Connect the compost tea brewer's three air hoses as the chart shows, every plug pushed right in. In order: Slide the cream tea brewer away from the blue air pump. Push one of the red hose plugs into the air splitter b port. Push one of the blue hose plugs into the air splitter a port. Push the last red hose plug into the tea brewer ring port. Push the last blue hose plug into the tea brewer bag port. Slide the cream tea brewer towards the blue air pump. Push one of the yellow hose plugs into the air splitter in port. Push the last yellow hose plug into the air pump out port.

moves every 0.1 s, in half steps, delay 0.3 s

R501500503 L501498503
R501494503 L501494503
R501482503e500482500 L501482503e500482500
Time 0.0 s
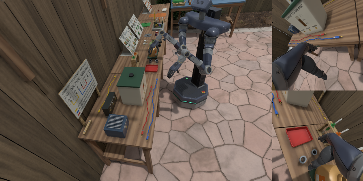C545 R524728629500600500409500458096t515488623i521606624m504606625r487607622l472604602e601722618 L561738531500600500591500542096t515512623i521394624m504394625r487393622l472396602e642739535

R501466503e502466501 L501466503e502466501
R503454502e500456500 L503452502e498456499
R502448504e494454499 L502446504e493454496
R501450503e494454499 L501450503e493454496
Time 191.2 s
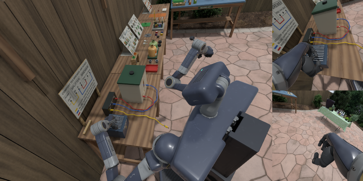C545 R610667494502593536591484537014t518526606i517568607m506543574r490540566l479540559e543684442 L436712379528596508527500404006t518468607i518438608m506457574r496461567l471462557e450698284

R488434516514474462500e554530519
R476436516512472458500e553530516
R466442514509470454500e555530513
R456452515505468449500e565532512
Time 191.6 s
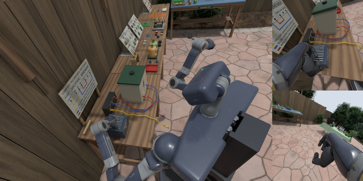C545 R611653499516586548578459547014t518526606i517568607m506543574r490540566l479540559e553689446 L436712379528596508527500404006t518468607i518438608m506457574r496461567l471462557e450699284

R445466518503466445500e570534508
R432484520498464442500e573534502
R423502519491462441500e571530499
R417524517488458439500e572530493
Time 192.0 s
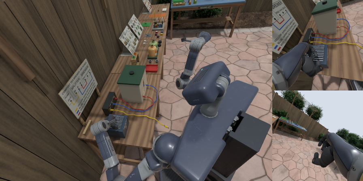C545 R603640503533574559546433558014t518526606i517568607m506543574r490540566l479540559e566695450 L436712379528596508527500404006t518468607i518438608m506457574r496461567l471462557e450698284

R413546515484456439500e573532488
R413572513478456440500e573530484
R415596505473456441500e571528480
R420616496469454444500e569526474
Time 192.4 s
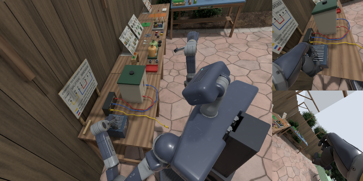C545 R587640508546559567493427569014t518526606i517568607m506543574r490540566l479540559e582702449 L436712379528596508527500404006t518468607i518438608m506457574r496461567l471462557e450698284

R427634486465452446500e567526471
R435648472461452448500e562524467
R444658457458450453500e557522464
R452660440456450461500e553522462
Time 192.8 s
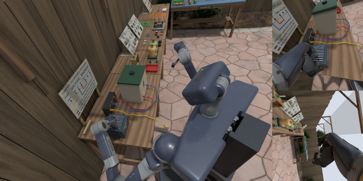C545 R567660509548551572442457569014t518526606i517568607m506543574r490540566l479540559e598708445 L436712379528596508527500404006t518468607i518438608m506457574r496461567l471462557e450698284

R461658425454452467500e549520462
R468652410454452472500e543518460
R475642398453452476500e538516460
R480628387452454483500e533514461
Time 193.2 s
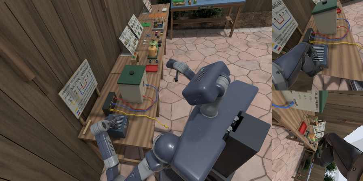C545 R554695500540556572412503547014t518526606i517568607m506543574r490540566l479540559e611714437 L436712379528596508527500404006t518468607i518438608m506457574r496461567l471462557e450698284

R484614380453456488500e528514461
R487598380456458492500e525514463
R488580378455462496500e518512466
R490562382458466500500e514510469
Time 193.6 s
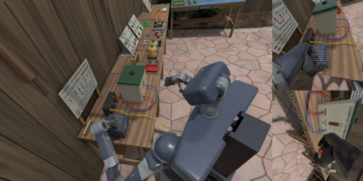C545 R547727478528573562405531506014t518526606i517568607m506543574r490540566l479540559e620718427 L436712379528596508527500404006t518468607i518438608m506457574r496461567l471462557e450698284

R491548387461468502500e513510471
R492536394465472504500e509510473
R493526404469476505500e509510477
R495516415474480505500e507508481
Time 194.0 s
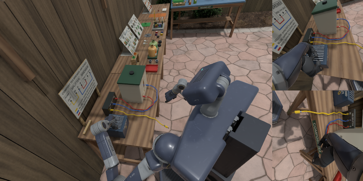C545 R543747450515590542410530468014t518526606i517568607m506543574r490540566l479540559e625721419 L436712379528596508527500404006t518468607i518438608m506457574r496461567l471462557e450698284

R497510428477482507500e504506482
R498506442480486506500
R498502454485490505500
R499500467489492503500
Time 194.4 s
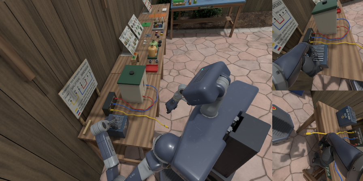C545 R541753428505597522418517445014t518526606i517568607m506543574r490540566l479540559e627723413 L436712379528596508527500404006t518468607i518438608m506457574r496461567l471462557e450698284

R501500482
R502500492497498501500
hold
hold
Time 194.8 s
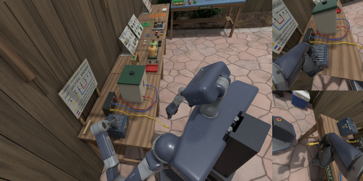C545 R540754417500599510423507437014t518526606i517568607m506543574r490540566l479540559e628724410 L436712379528596508527500404006t518468607i518438608m506457574r496461567l471462557e450698284

hold
hold
R498506496503494502500
R492516493504488505500
R486526489508480507500
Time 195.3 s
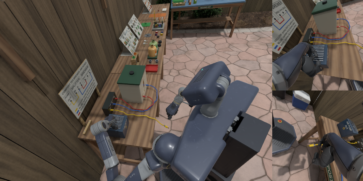C545 R540754416500600509424506436014t518526606i517568607m506543574r490540566l479540559e628724410 L436712379528596508527500404006t518468607i518438608m506457574r496461567l471462557e450698284

R481534486510472511500
R479538485509468512500
R479540485509468512500
R479540485511468513500
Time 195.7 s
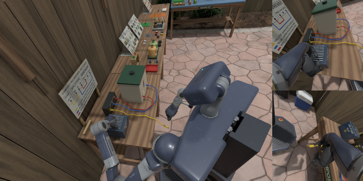C545 R538758415496599512430506429014t518526606i517568607m506543574r490540566l479540559e627724411 L436712379528596508527500404006t518468607i518438608m506457574r496461567l471462557e450698284

R479540485508468514500
R479540485506470513500
R478540489504476512500
R476540497504484509500
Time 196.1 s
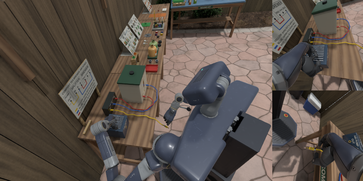C545 R532767412483597517449506414014t518526606i517568607m506543574r490540566l479540559e626724413 L436712379528596508527500404006t518468607i518438608m506457574r496461567l471462557e450698284

R476538504501492505500
R480532506
R484524507
R490516505
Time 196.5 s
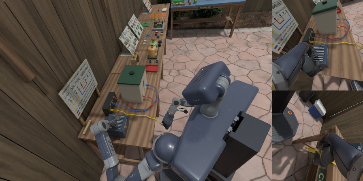C545 R526776410472595516465506407014t518526606i517568607m506543574r490540566l479540559e622726414 L436712379528596508527500404006t518468607i518438608m506457574r496461567l471462557e450698284

R495508504
R499502502
Re496504495
hold
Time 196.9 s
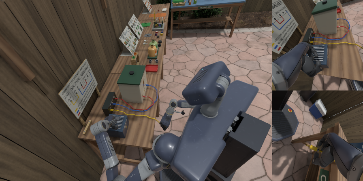C545 R522782411471594516466505406014t518526606i517568607m506543574r490540566l479540559e617728414 L436712379528596508527500404006t518468607i518438608m506457574r496461567l471462557e450698284

hold
Rt500504500i500496500
Ri501495500
Rt500504500
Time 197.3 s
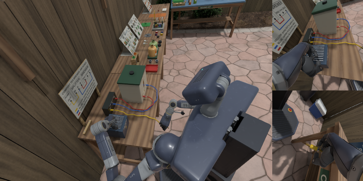C545 R522782411471594516466505406014t518526606i517568607m506543574r490540566l479540559e617728414 L436712379528596508527500404006t518468607i518438608m506457574r496461567l471462557e450698284

Ri501495500
Rt500502500i500495500
Rt500502500i500495500
Rt500503500i500495500
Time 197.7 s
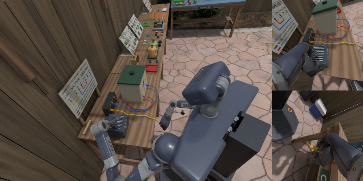C545 R522782411471594516466505406008t518530606i518563608m506543574r490540566l479540559e617728414 L436712379528596508527500404006t518468607i518438608m506457574r496461567l471462557e450698284

Rt500503500i501495500
Rt500503500i501495500
Rt501503498i501496498m500500499r500500499
Rt502513492i503488491m500500497r500500497l500500498
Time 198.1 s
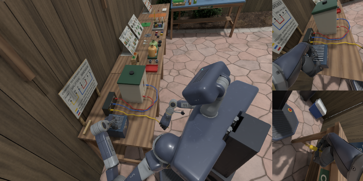C545 R522782411471594516466505406003t518533606i518558608m506543574r490540566l479540559e617728414 L436712379528596508527500404006t518468607i518438608m506457574r496461567l471462557e450698284

Rt503521486i504481485
Rt503522486i505481485m500500497r500500497l501500497
Rt502517489i504484488m500500497r500500497
Rt501513492i503488491m500500497r500500497l501501498
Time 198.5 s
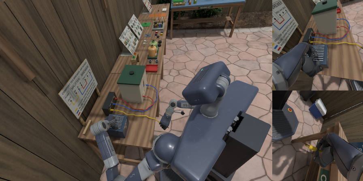C545 R522782411471594516466505406002t518533607i518556608m507543573r490540565l479540559e617728414 L436712379528596508527500404006t518468607i518438608m506457574r496461567l471462557e450698284

Rt501510493i502490493m500500497r500500497l500500498
Rt501510494m500500497r500500497l500500498
Rm500500497l500500498
R498494499499500497500m500500497r500501497l500501498
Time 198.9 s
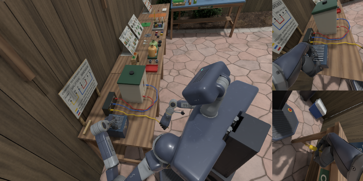C545 R522782411471594516466505406001t518534607i518557608m507544569r490540562l479540555e617728414 L436712379528596508527500404006t518468607i518438608m506457574r496461567l471462557e450698284

R496486500500504493500
R489476498498508487500m500501498l500501498
R485468498496510484500
R478458498494512480500m500501498r499501499l500501499
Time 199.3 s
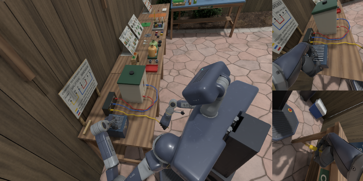C545 R522782411472595516466505406001t518534607i518557608m507544566r490540558l479540553e616728414 L436712379528596508527500404006t518468607i518438608m506457574r496461567l471462557e450698284

R475452499494516475500
R474452496492520474500t500511495i502489495r500502499
R474456493493524477500
R473464491494526480500
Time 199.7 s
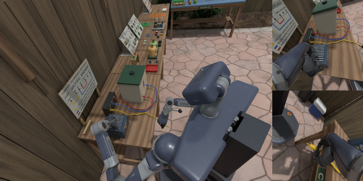C545 R519775411485598514460507409000t519535606i519555607m507545563r490541557l478541551e609729419 L436712379528596508527500404006t518468607i518438608m506457574r496461567l471462557e450698284

R474472489493528484500
R475480487494532487500t500512494i502489494
R477486488495534490500
R478488486496534491500
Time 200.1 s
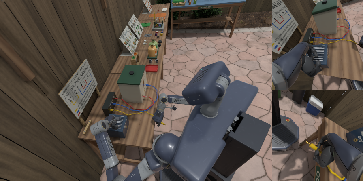C545 R513766410506599510446511417000t519535606i519555608m507545563r490543556l478542551e596727427 L436712379528596508527500404006t518468607i518438608m506457574r496461567l471462557e450698284

R479488485496534491500
R478488486495534492500
R478490486495534492500
R479490485494534491500
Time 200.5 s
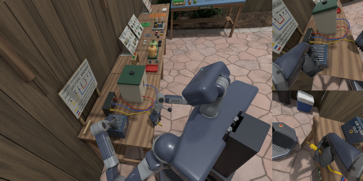C545 R508762407517599503428514432000t519535606i519554608m507545563r490543556l478542551e590727428 L436712379528596508527500404006t518468607i518438608m506457574r496461567l471462557e450698284

R479490485492536493500
R478488486492536493500
R478488486492534493500
R478490486493534496500e485500498
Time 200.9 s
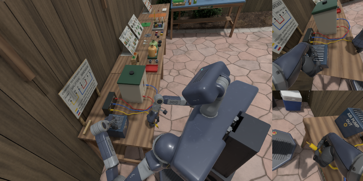C545 R503760403523597493414517453000t518535607i519554608m507545563r490543556l478542551e586728427 L436712379528596508527500404006t518468607i518438608m506457574r496461567l471462557e450698284

R479492485494536499500e490502494
R481494486495536497500
R481496489495536497500
R481498489497536501500
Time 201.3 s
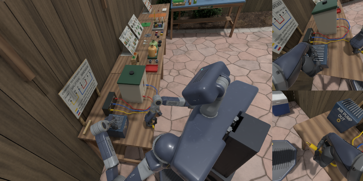C545 R497757400524595481405520477000t518535607i519554608m507545563r490543556l478542551e582728425 L436712379528596508527500404006t518468607i518438608m506457574r496461567l471462557e450698284

R483498490499536502500
R483498490497536501500
R483500490497536501500
R484500488500536500500
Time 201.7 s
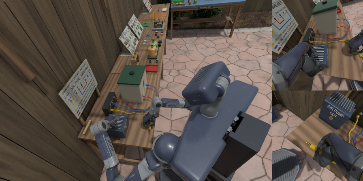C545 R492757396519594471402521503000t518535607i519554608m507545563r490543556l478542551e580730422 L436712379528596508527500404006t518468607i518438608m506457574r496461567l471462557e450698284

R484498488500536500500
R483498490497536501500
R483500490497536501500 L502500501
R481500489498536499500e479498496 L496504507500504500500
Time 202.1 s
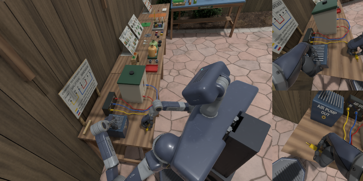C545 R487757394510593466407521530000t518535607i519554608m507545563r490543556l478542551e579732418 L436712379528596508527500404006t518468607i518438608m506457574r496461567l471462557e450698284

R481500489499536502500e476498497 L486512515501508498500
R483500490499538502500 L471524529500512496500
R483500490499538502500 L459534541500518496500
R482498491499536502500 L447540549500522496500
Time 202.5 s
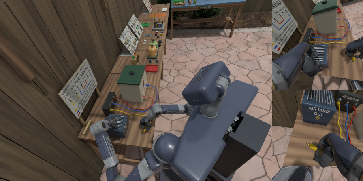C545 R483757391500593463419522554000t518535607i519555608m507545563r490543556l478542551e575733415 L436713380529595508526500403006t518468607i518438608m506457574r496461567l471462557e450698285

R484500495499536502500 L441546555501524494500
R485500498499536502500 L448548550501522494500
R483500501499536502500 L459548541500518496500
R484500504502536501500 L473544526501512498500e493484557
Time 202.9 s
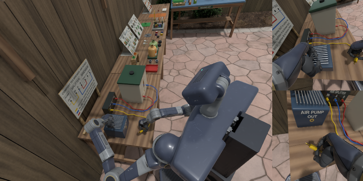C545 R478757389489592464437522575000t518535607i519555608m507545563r490543556l478542551e569733413 L426720388533594504513500401006t518468607i518438608m506457574r496461567l471462557e446697296

R485500505502536501500 L484538514502506501500
R485500505502536501500 L494536506
R486502508502538501500 L502534501
R486502508502538501500e464486494 L504528500500500500500
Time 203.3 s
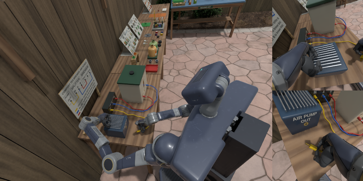C545 R473757390478592468460521589000t517535607i519555608m507545563r490543556l478542551e563731411 L416731397538592499499500400006t518468607i518438608m506457574r496461567l471462557e443694313

R486500508501536503500e464484494 L504524500
R486500508501534503500 L507522500
R486502508502532501500 L511528497t499501501
R486502508501528498500 L511532497t498502502i499500501
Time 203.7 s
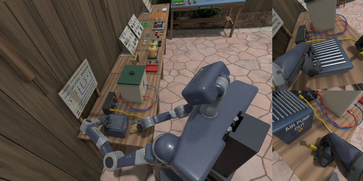C545 R469758391470592477487520597000t517535607i519555608m507545563r490543556l478542551e555729409 L415738398538593500498500400006t518468606i518438608m506457574r496461567l471462557e444696315

R487502506500524500500 L514536497i499499502
R492500505500516500500 L514538497i499498502r501499499l501499502
R496500502500510500500 L514538497t499500503i500501502m500500499r500499499l502499501
L514538497t500497502i501503501m500500497r499500498l503498499
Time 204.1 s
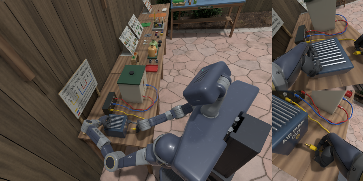C545 R465758393464592486511519598000t517535607i519555608m507545563r490543556l478542551e548726406 L416739398537593501498502400004t519466603i519439606m506457574r496461567l471462557e444697315

Rt502514492i503487492 L514538497t500493501i501507499r498501497l504498497
Rt502515491i503486491 Lt500494500m500500497r498501497
Rt503517490i504484490 Lt500496501i500503501m500500497r498501497l503498497
Rt503520488i504482487 Lt499499503i499501503m500500497r499500497
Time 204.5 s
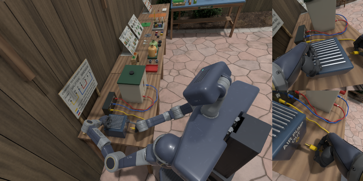C545 R464758394463592489520519596000t517535607i519555608m507545563r490543556l478542551e546725405 L416739398537593501498502400002t518465602i519440604m506457573r495460566l472461557e445697315

R499500502t503522486i504481485 Lt499501504i499499504m500500497r499500497l502498498
R496502502499502497500t504525483i505478482 Lt499503505i499498505m500500497r499500497l501500498
R491504506500502493500 Lt499504505i499497505m500500497r499499498l501500500
R485506510498502487500t504523485i505479484 Lt499505505m500499499r499498500l501501501
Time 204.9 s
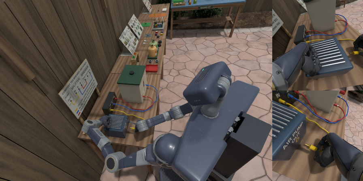C545 R464758394463592489519519596000t517535606i519554608m507545562r490543556l478542551e546725405 L416740398537593501498502400000t519461601i519443602m507456569r492461562l476459553e445698315

R478508513495504481500t503519488i504482487m500501499r499501499l500500499 Li499496505m500500501l501501502
R478508513495504481500t502515492i503486491m500501498r499501498l500501499 Lt499505505m500500503r499499502l501501503
R485506510497502486500t502514493i503487492m500500499r499501499l500500499 Lm500500504r499500502l501501503
R491502506496502491500t502513493 Lr499500502
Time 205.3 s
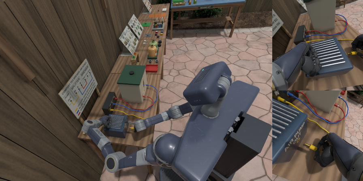C545 R462759395468594489522518596000t517536607i519554608m507545563r490543556l478542551e542722404 L416740398537593501498502400000t519462601i519443603m507456566r491460559l478459553e445698315

Ri503488492m500500501l500499501 Lt498506505m500500503r500500502l500501502
R499500502 Lr500500502
Rm500500501r500500501
hold
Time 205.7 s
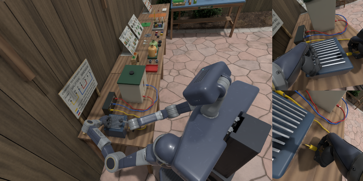C545 R459761397479597487526518595000t517535607i519554609m507545561r489544555l478542550e536717402 L416740398537593501498502400000t519462601i519443602m507456570r490459562l479460556e445698315

Lt499505505
hold
R500500504
hold
hold
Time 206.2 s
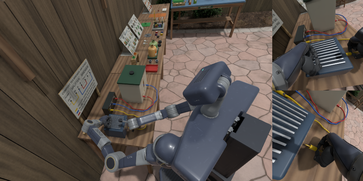C545 R459761397479597487526518595000t517535607i519554609m507545562r489544556l477542551e535716402 L416740398537593501498502400000t519462601i519443603m507456571r490459564l478461557e445698315

hold
R497496501
R494492499
R488494500
R487498502
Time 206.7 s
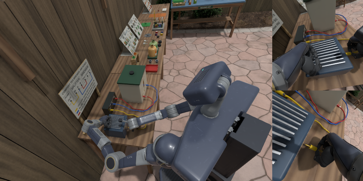C545 R459761397479597487526518595000t517535607i519554609m507545562r489544556l477542551e535716402 L416740398537593501498502400000t519462601i519443603m507456571r490459564l478461557e445698315

R489494503
R490490501
R493488500t502514492i503487491l501500500
R493488500
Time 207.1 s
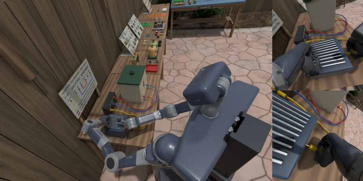C545 R457760397479597487526518595000t517535607i519554609m507545562r489544556l477542551e533715402 L416740398537593501498502400000t519462601i519443603m507456571r490459564l478461557e445698315

R487490502t504516491i504484490 Ll501500501
R483492501t504519489i504482488
R478492501t505521487i505480486 L510534495
R474492501t505523485i505478483 L513534494
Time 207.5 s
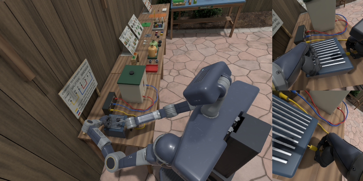C545 R455758397479597487526518595000t516536607i519555609m507545562r490544556l478542551e532713401 L416740398537593501498502400000t519462601i519443603m507456571r490459564l478461557e445698315

R475494499t506525482i506476480
R471494498 L513534494
R469494500
R470494503t506524483 Lt500505505i499496504m500500501
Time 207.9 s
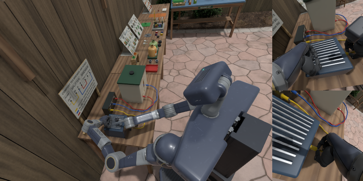C545 R454757397481597487527518595000t515536607i518555609m507545562r490544556l478542551e530711400 L417739398537593501498502400000t518462601i519443603m507456571r490459564l479461558e445698315

L508536495
R472494504
hold
R470492503 L508536495
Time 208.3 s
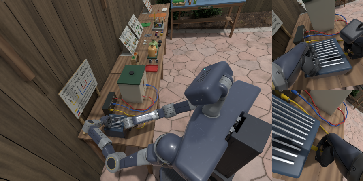C545 R453757397481597487528518594000t514538606i518556610m507545562r490544556l478542551e529710399 L418739398537593501498502400000t518463601i519442604m507456572r490459564l479461558e445698315

hold
R468490502
R465490500 L508536495
R461490499 Lm500500499l500500499
L508536495
R464492502 Lt500504505
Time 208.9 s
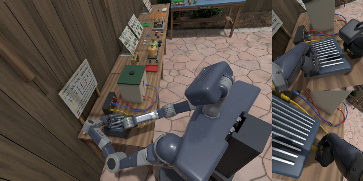C545 R453757397481597487528518594000t513538606i518556610m507545562r490544556l478542551e529710399 L418739398537593501498502400000t517462601i519442604m507456572r490459564l479461558e445698314

R475496503 L502536497i499498504r500500499
R486498503 L499536497m500500499
R491500504 L498536496
R492502505 L496536495
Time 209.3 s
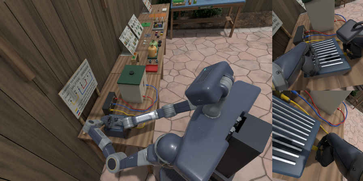C545 R453757397481597487528518594000t513539606i518557610m507545562r490544556l478542551e528709399 L418739398536593501498502400000t517463601i519441604m507456572r490459564l479461557e445698314

R492502505 Li499497504
Lm500500501
Lt499504505r500500501
Ll500500501
